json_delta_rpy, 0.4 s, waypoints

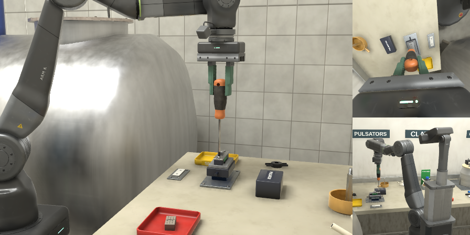R 582 147 246, 1 1 -100, -95 32 0, 31. Camera 661 -903 367, -18 97 -18, 98 18 0

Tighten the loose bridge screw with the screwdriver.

{"arm": {"position": {"x": -0.8, "y": -1.6, "z": -1.8}, "rotation": {"roll": 0.1, "pitch": 0.1, "yaw": -52.5}, "grip": 0.14}}
